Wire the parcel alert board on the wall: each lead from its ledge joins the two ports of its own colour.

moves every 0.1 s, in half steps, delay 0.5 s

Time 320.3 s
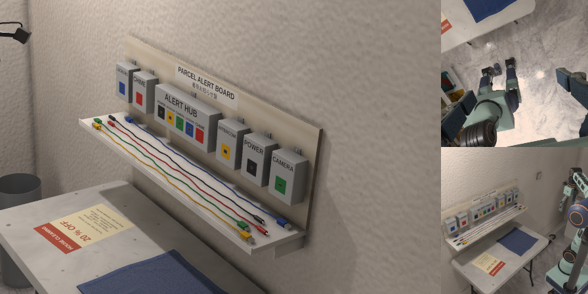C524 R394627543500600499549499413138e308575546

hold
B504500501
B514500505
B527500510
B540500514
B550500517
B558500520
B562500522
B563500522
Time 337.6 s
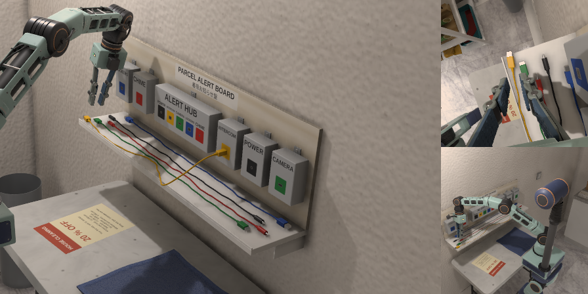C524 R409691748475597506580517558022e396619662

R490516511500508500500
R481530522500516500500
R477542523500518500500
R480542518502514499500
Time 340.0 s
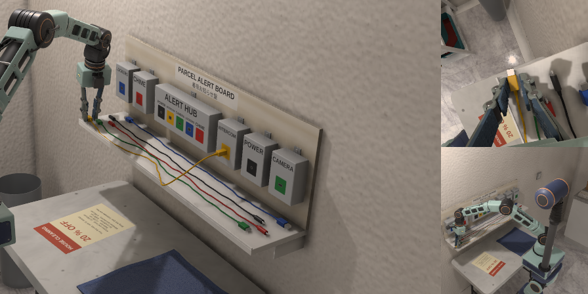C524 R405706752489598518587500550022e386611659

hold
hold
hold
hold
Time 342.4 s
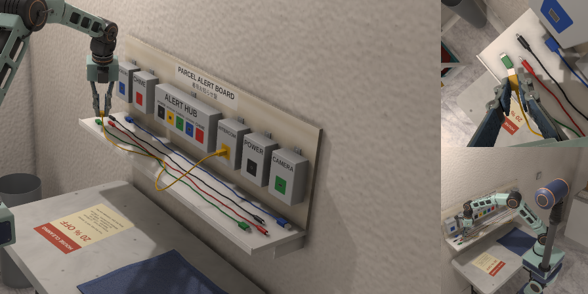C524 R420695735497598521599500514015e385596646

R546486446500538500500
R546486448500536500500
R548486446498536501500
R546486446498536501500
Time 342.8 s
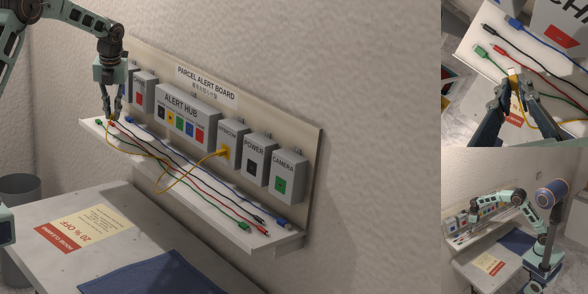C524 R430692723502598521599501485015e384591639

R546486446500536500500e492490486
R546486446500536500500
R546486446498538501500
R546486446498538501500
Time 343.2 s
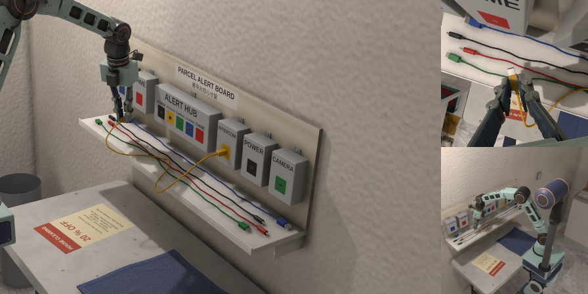C524 R440689712508598520591501458015e384588634

R547486450500534500500
R547482467499526498500
R545480490499518498500
R538486509498510501500
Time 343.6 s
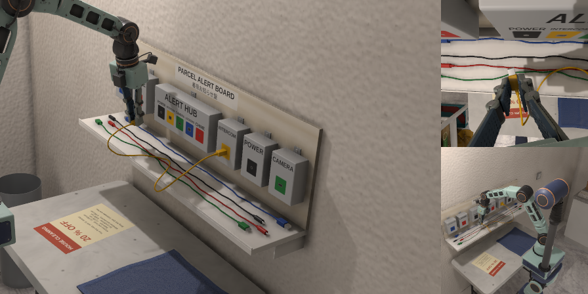C524 R450685700513598517576501435015e383586630

R529494517
R518498514
hold
hold
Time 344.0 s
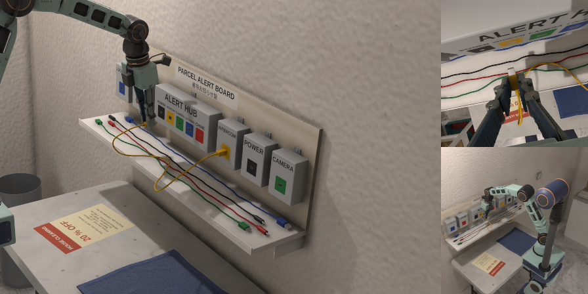C524 R461682693516598514561501421015e384586630

R498500501502500499500
hold
hold
hold
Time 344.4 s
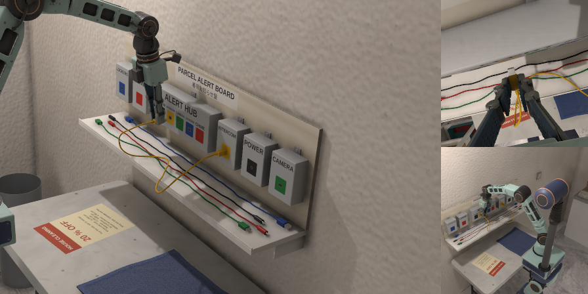C524 R465681696516598513560501420015e387589633

hold
R506496500498500499500
R511496503497500497500
R512498505497500497500
R512500507
R513498509
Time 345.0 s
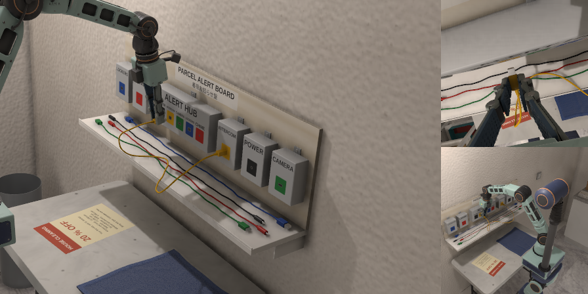C524 R465681696516598514560501420015e387588633

R513500509
R510500508
R510500506
R510500506
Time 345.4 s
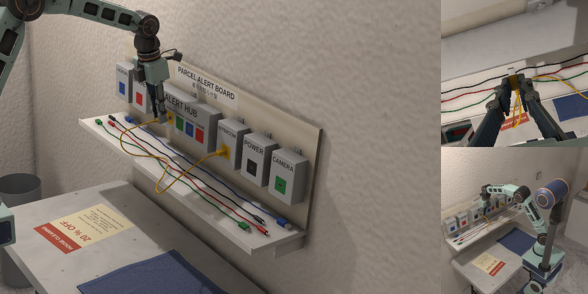C524 R467680697518598512559499420015e388590635

hold
hold
R507500504501500498500
R512500507
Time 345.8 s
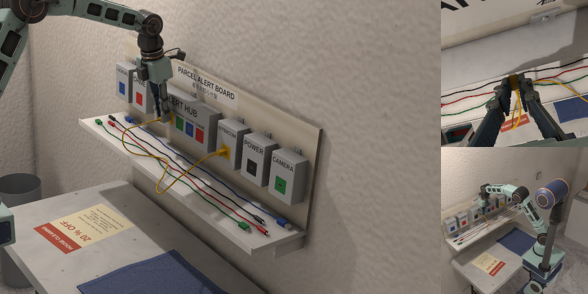C524 R469680698518598512560499420015e390591636

R517500510503500497500
R520500511
R520500513503500495500
R520500513
hold
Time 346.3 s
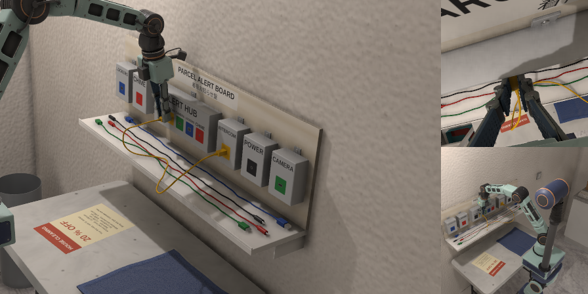C524 R469680699518598511560499420015e390592637

hold
R513500509
R507500504501500498500
R502500501
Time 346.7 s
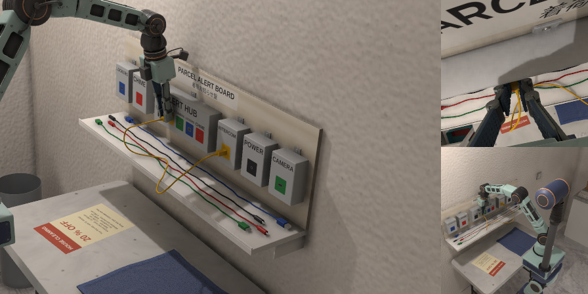C524 R470680699518598512560499420015e392593638

R499500498
hold
hold
hold
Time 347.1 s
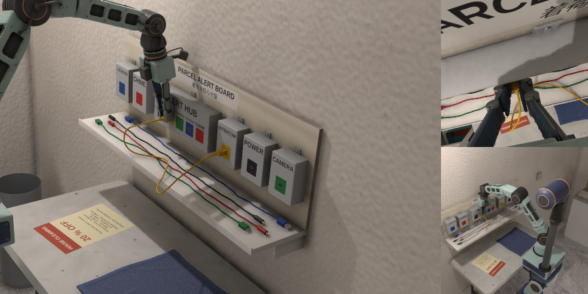C524 R470680699518598512560499420015e391592637

hold
hold
R499498496
hold
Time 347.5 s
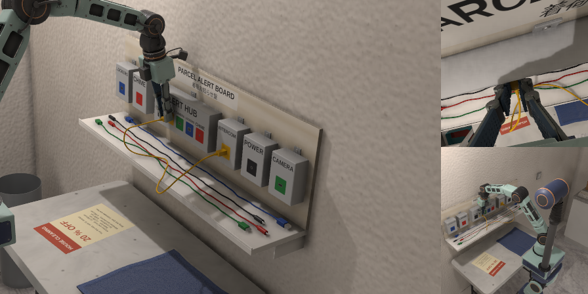C524 R470680699519597512560499420015e390592637

hold
R499498496500500500510
R499498496500500500507
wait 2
R498488499
R494464491500502500500
R488448472500508500500
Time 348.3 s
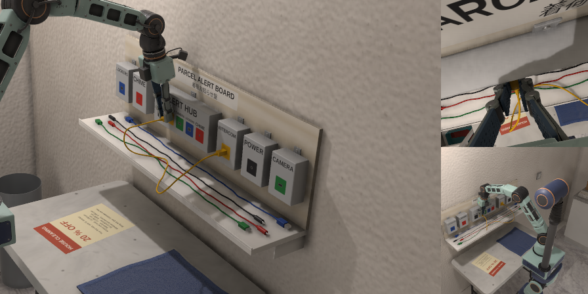C524 R470680699519597513560499420022e390591636

R487450443502516501500
R490460418504524501500
R496466402504530501500
R505476401504534501500
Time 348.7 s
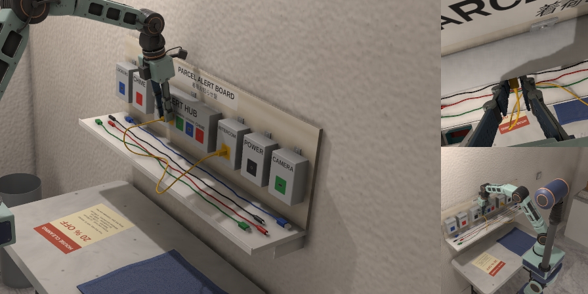C524 R470677698519597512560499420022e389590635

R516486405504536499500
R525494408504536499500
R532500413504536501500
R541506421504536501500e505500495
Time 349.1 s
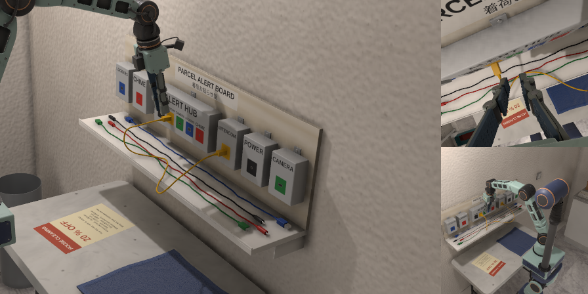C524 R468667682521597512545502411022e383582623

R548512423504538501500
R549514427504536499500
R550514424504536499500
R551514426506536498500
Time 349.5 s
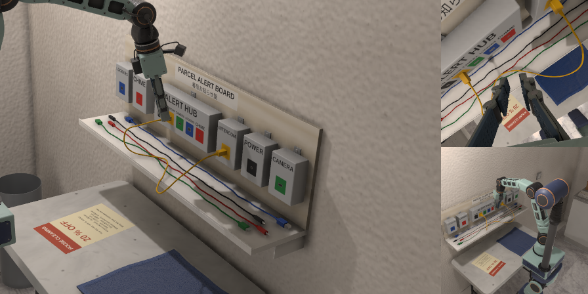C524 R473665662524597510520505402022e380579614

R551514428506538498500
R551514426506536498500
R551516426504536499500
R552516426504536499500
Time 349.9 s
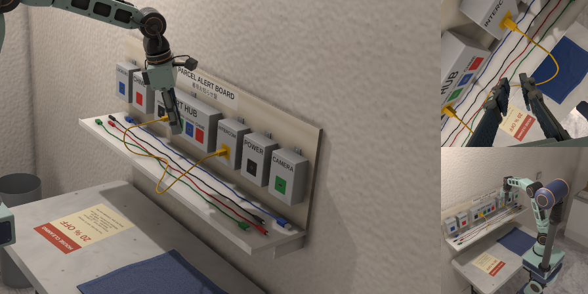C524 R484668645526596507493509401022e384580614

R556518431506536498500
R561524434506536498500
R568530438506536498500
R576538451506536498500
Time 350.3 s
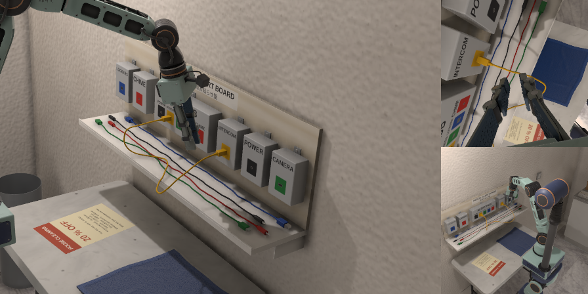C524 R495671629528596503466513407022e390582616

R583546463504534499500
R584552473504528499500
R582554480504524499500
R567550486503520497500e562562508
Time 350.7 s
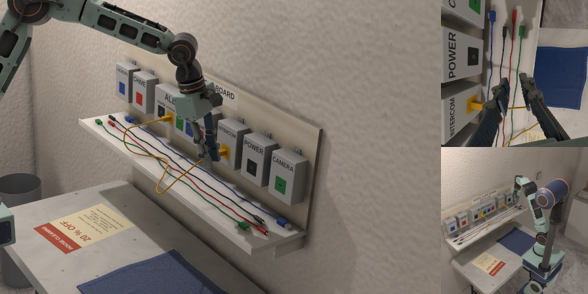C524 R508676615529596500442517421022e403589619

R542540493501512498500
R520526499
hold
hold
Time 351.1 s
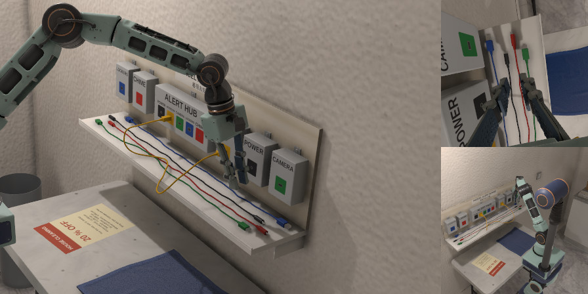C524 R526687608528596496425519436022e422603621

R499500502
hold
R504510499499500498500
R509526495
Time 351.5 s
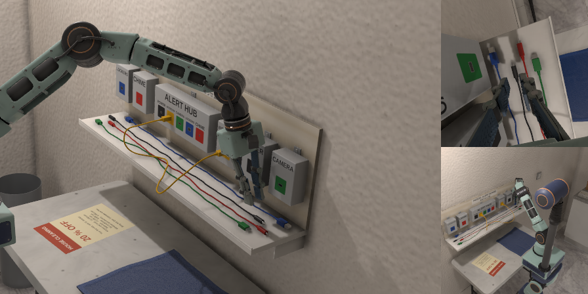C524 R533693607528596495422520441022e427609622

R511538493
R512540492
R512536497499500498500
R510532499
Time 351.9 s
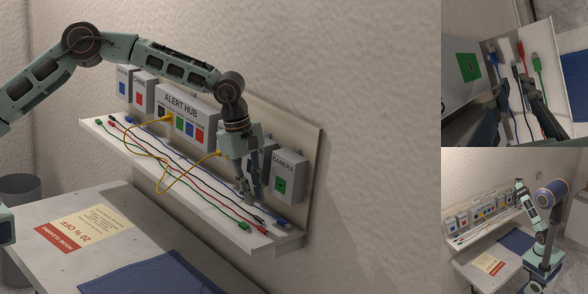C524 R533694607529596495422521441022e427609622

R506522498
R503510497
R502502499
hold
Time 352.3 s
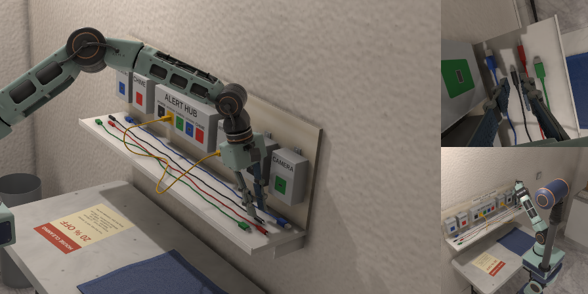C524 R535702606529595495422521441022e430613622

R500502500500500500478
hold
hold
hold
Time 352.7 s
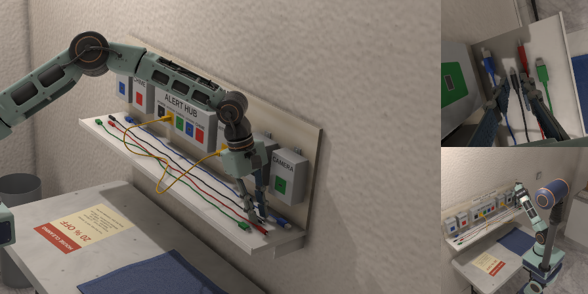C524 R536705606530595495422521441022e432614622

hold
hold
hold
hold
hold
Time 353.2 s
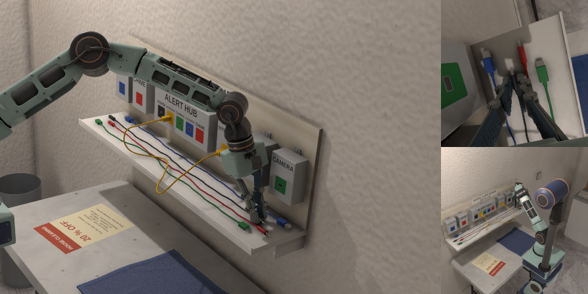C524 R536705606530595495422521441011e432614622

hold
R501500502
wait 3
R492478500
R484456500500496500500
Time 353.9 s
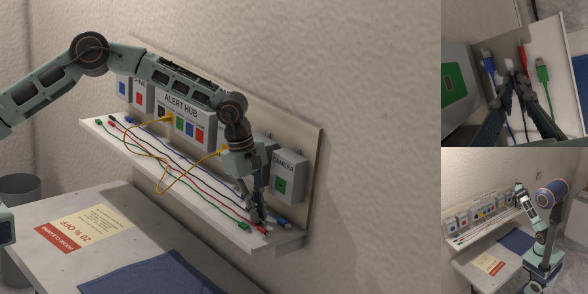C524 R536705606530595495422521441011e431614622

R470450496498484501500
R462462491496474501500
R465472493494468502500
R469476494494464502500
R472482497494464502500
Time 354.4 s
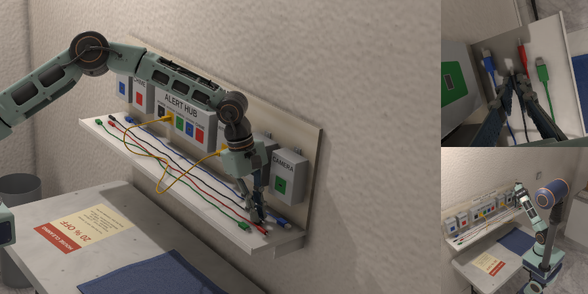C524 R535702606530595495423521440011e429611622

R477482498494464502500
R480484503494464502500
R483484505494464502500
R485488506494464502500
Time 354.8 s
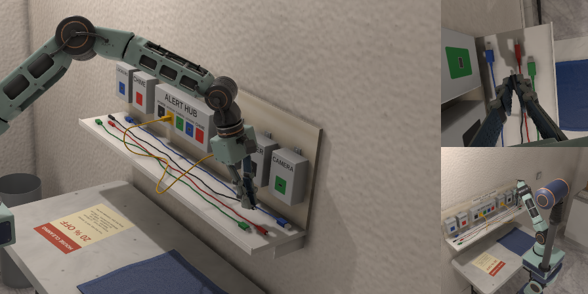C524 R528694605530595498436519425011e422602618

R487486506494464502500
R487486506494464502500
R488486508496464501500
R486486508496464501500
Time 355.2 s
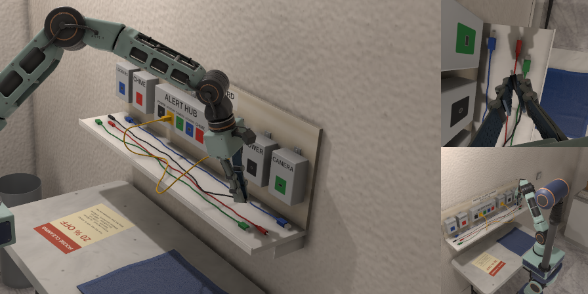C524 R523691605530595502456516412011e419598615

R488486508494464502500
R487486506494464502500
R488488508494462502500
R488488509496464501500
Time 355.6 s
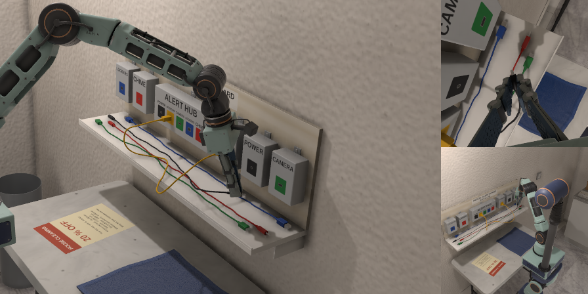C524 R520687606527596506485510402011e417595611

R490488511494464502500
R495490512494464502500
R500492516494464500500e507504502
R505494519496464499500e512508505
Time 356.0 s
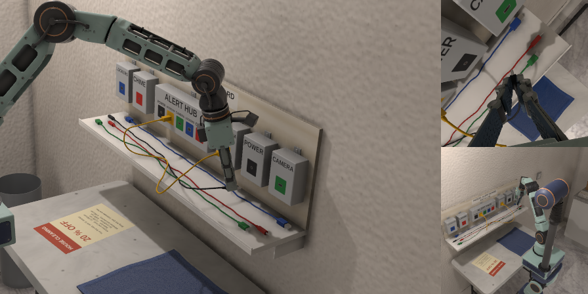C524 R517685608524597509512507401011e415593608

R511496526496466501500e518514504
R522490527496474501500
R528486528498482501500
R530488527
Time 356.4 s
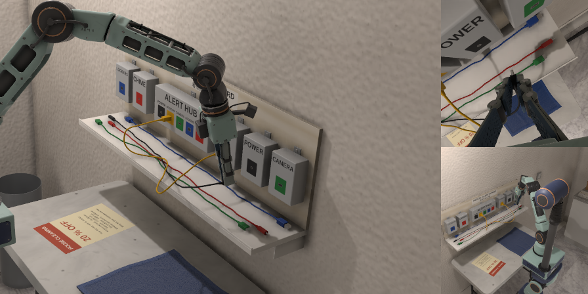C524 R515682610520597512539503408011e416593607

R527494522
R516498512499500498500
hold
hold
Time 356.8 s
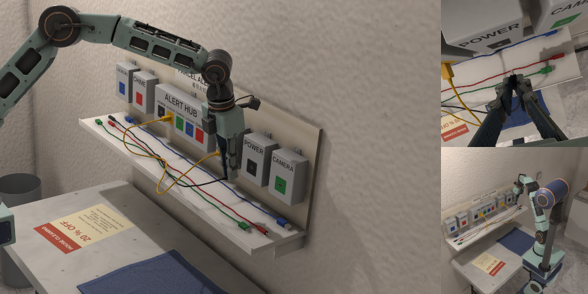C524 R519680616517598513559500419011e421597608

R500500500
hold
R505500505
R508500508
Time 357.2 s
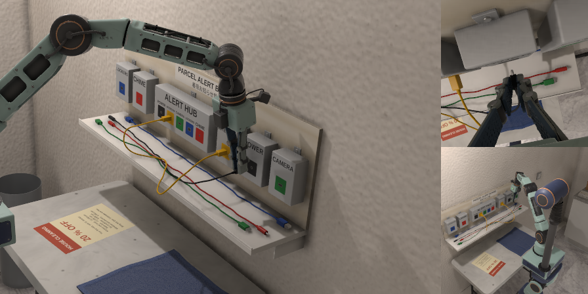C524 R523679620517598513561500420011e424600609

R510502508499500502500
R510500508
R512500507500500500500
R513500509
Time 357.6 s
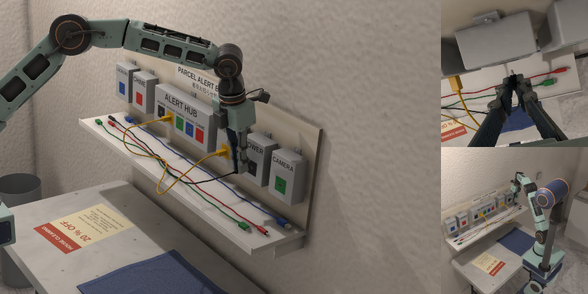C524 R523679620517598513560500420011e424600609

R511500510
R510500508
hold
R507502504
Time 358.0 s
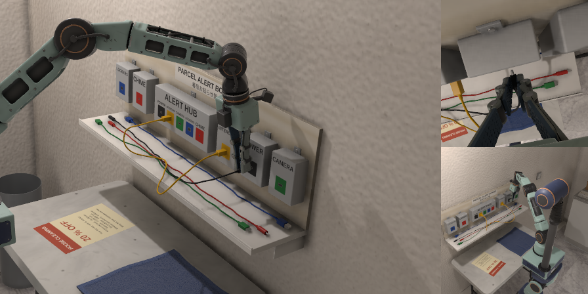C524 R525679622516598512560500420011e427603609

hold
hold
R513502509501500498500
R516502512503500497500
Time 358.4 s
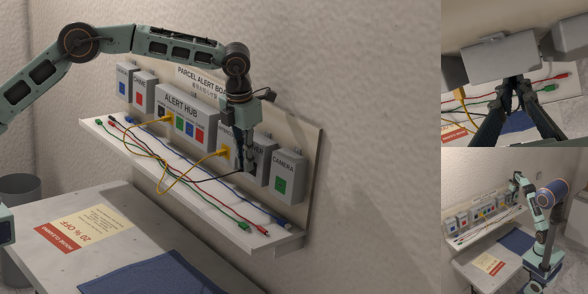C524 R527679623516598512561500420011e428605610

R521502515503500495500
R521502515
hold
hold
R510500508
